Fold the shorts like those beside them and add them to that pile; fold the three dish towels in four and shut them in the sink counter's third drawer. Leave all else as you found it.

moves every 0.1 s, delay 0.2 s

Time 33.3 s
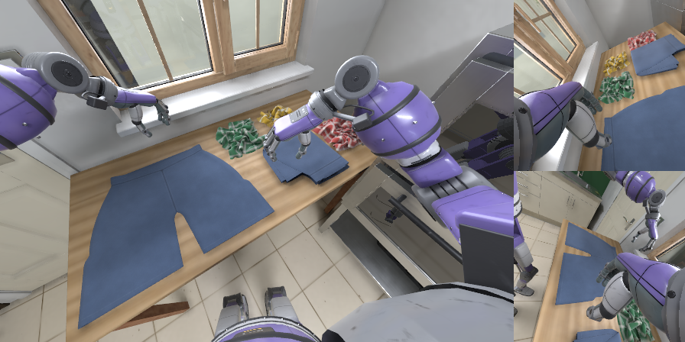C554 R516589326500600500401500489049t515513625i521577625m504577626r488578622e588574289 L423589358501600500445500416048t515484625i521423625m504420625r488422622e387543268 E491554

R480493500500484500500t500504500i500497500 L507493523501507501500t501488498i500507499m500504499
R481494500500486500500t500505500 L507493521500506500500t500497500i500503500m500504500
R488496500500492500500t500506499i500497499m500498499 L504497513500503500500t500492499i500505500m500504500
R496499499500497500500t500502500i500499500m500499500 Lt499504501i500499501
R500500499
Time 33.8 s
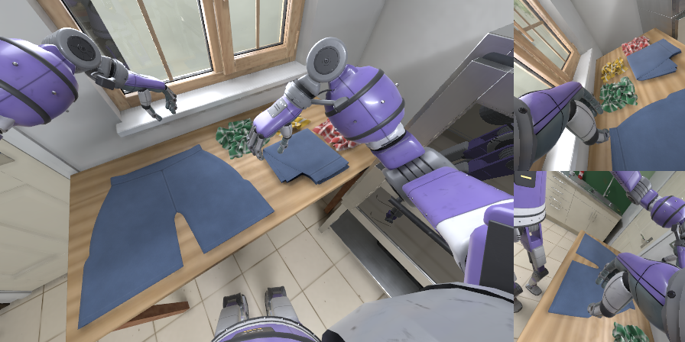C554 R507586326500600500406500465038t515520624i521573625m504573625r488574622e577573298 L426586368500600500437500423034t516476624i521428625m504426625r488427622e396542279 E491554

Rm500501500 Li500498500
hold
R500505501 L500507500499500500500
R500512500499500500500e501512502 L500515500e498518503
R501519500498500500500e503521506 L500522500499500500500e494532504
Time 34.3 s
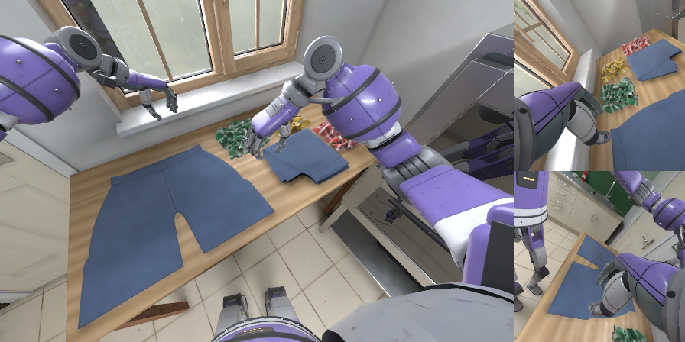C554 R506587326500600500407500464038t515520625i521573625m504573625r488574622e577573298 L426587368500600500437500423037t515479625i521427625m504427625r488427622e396542279 E491554

R501525500e504528509 L500528499498500500500e490540504
R500523500500500500500e504527509 L500522501e491537503
R499527499e504529506 L500527500e493539502
R500525500e503528506 L500525499e494536502
R500519501e503525507 L499519500e494530502
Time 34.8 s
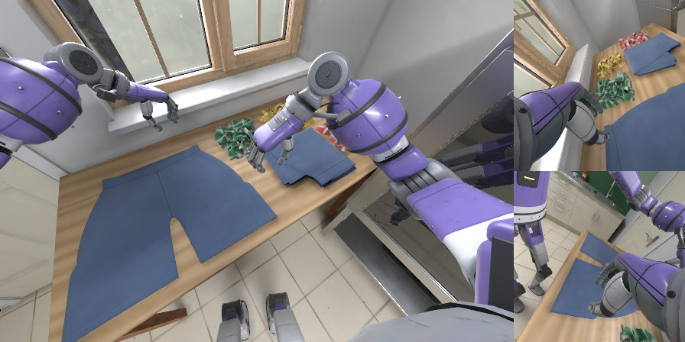C554 R508590316501600498407500464038t515520625i521573625m504573625r488574622e581576291 L428591358500600498437498423037t515480625i521427625m504427625r488427622e394551271 E491554

R500519500e502524507 L500517500e495529502
R500520500e502525506 L501520500e496530502
R500518500e502523506 L500517501e497528502
R500519500501500500500e502523505 L500518500e497528502
R500519500e502523504 L500518500501500500500e498528501
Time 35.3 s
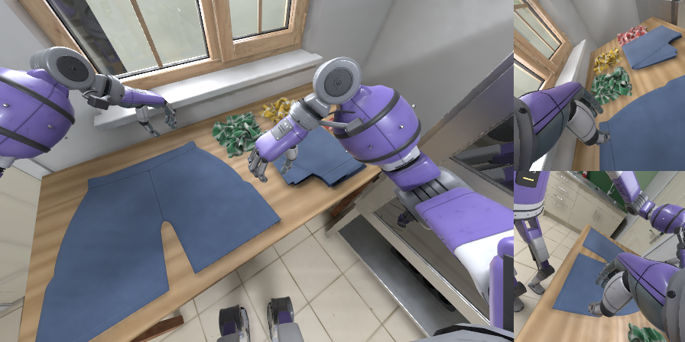C554 R509587309501600498407500464038t515520625i521573625m504573625r488574622e583576287 L429588351500600498437499423037t515480625i521427625m504427625r488427622e392554266 E491554

R500519500e501522504 L500518500e498527501
R500518500e502521504 L500518500e499526502
R500519500e502520504 L500518500e499526502
R500519500e502520503 L500519500e500526502
R500519500e502520502 L500519500e500525501
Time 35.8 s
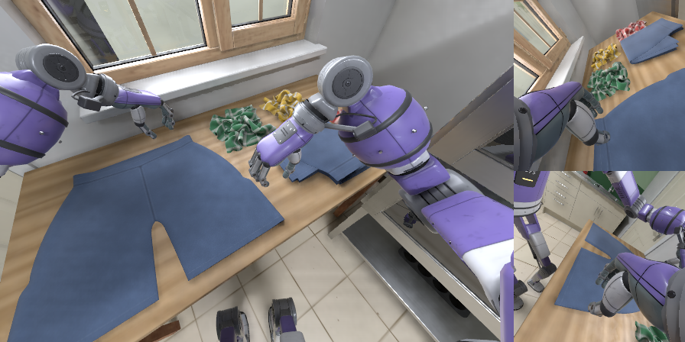C554 R510585305501600499407500464038t515520625i521573625m504573625r488574622e584574285 L429585347500600499437499423037t515480625i521427625m504427625r488427622e392555262 E491554

R500519501e502519502 L500519501e500525501
R500518501501500500500e502518503 L500516501501500500500e500524502
R500517500e502518503 L500516500e500525502
R500515500e502517504 L500514500e501524502
R500510500e502511504 L500510500e502519503
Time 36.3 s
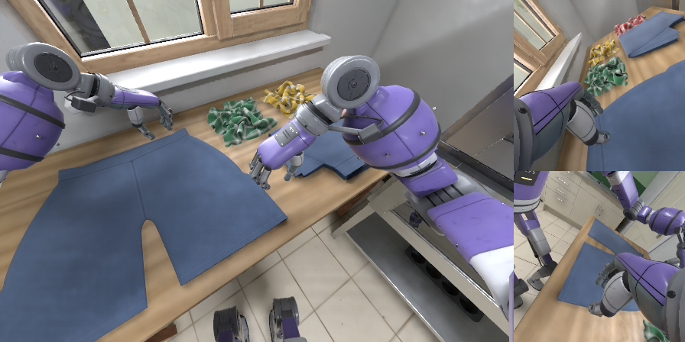C554 R510584303501600500407500464038t515520625i521573625m504573625r488574622e586574284 L430584345500600500437500423037t515480625i521427625m504427625r488427622e393558261 E491554

Re502504502 Le502511502
R500501500
L500500500
R500501500500500501500 L500501500500500500500
hold
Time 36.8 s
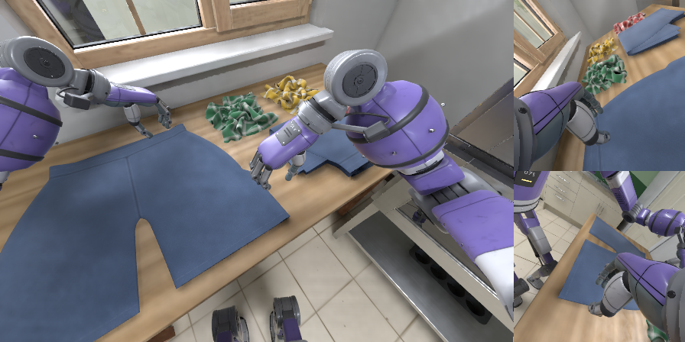C554 R510582302501600500407501464038t515520625i521573625m504573625r488574622e586573285 L430582344500600500437500423037t515480625i521427625m504427625r488427622e394559261 E491554

R500501500t500501500m500499500r500499500 L500502501t500499500m500501500
R501505496500498500500 L501506510500502500500
R503510491500496500500 L503510520500505500500
R504512489500496500500 L504512525500506500500
R505512489500496500500t500501500 L504513526500506500500i500501500r500501500
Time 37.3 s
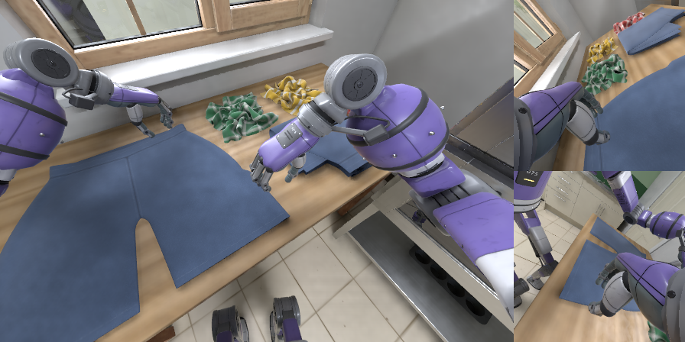C554 R511584300500600500408500462037t515521625i521573625m504572625r488573622e587574283 L430584348500600500434500425036t515479625i521427625m504428625r488427622e397559264 E491554

R505513489500495500500i500499500 L503512526500506500500
R505513489500495500500m500499500r500499500 L503512526501506501500t500499500m500501500
R504513489500495499500 L503513527501506501500
R504512490500495499500 L504513525501505500500
R503512493500497500500 L503512518500503500500
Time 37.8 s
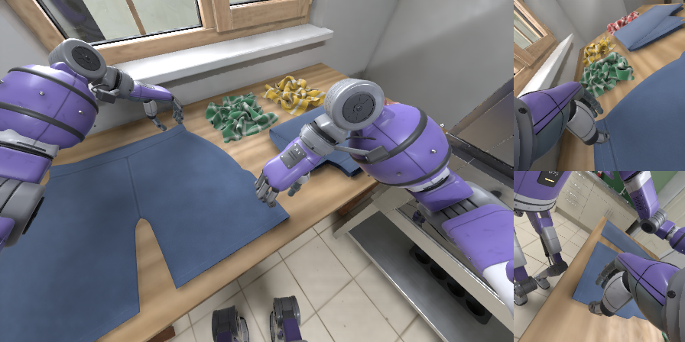C554 R513591294500600500412501453035t515522625i521572625m504572625r488572622e591576278 L432591363500600500425500434035t515478625i521428625m504428625r488427622e408557277 E491554

R502512496 L501512510
R501511498 L500511506
R500511499 L500512505
R500510500 L500510504
R500508500 L500508501
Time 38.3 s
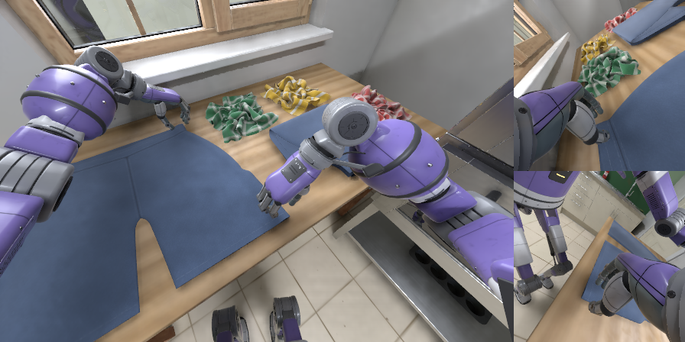C554 R514597292500600500412500452035t515522625i521572625m504572625r488572622e592578274 L433598368500600500424500435034t515478625i521428625m504428625r488427622e415555282 E491554

R500506500 L500506500
R500506500 L500505500
L500503500
hold
R500500500
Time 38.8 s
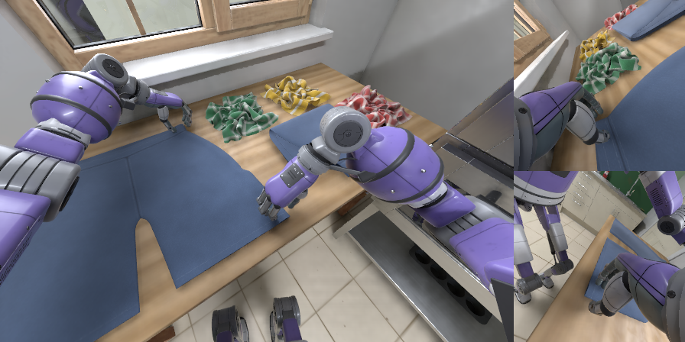C554 R514600292500600500412500452035t515522625i521572625m504572625r488572622e593578273 L433600368500600500424500435034t515478625i521428625m504428625r488427622e416556282 E491554

hold
hold
R500502500 L500502500
R500504500 L500505500
R500504500
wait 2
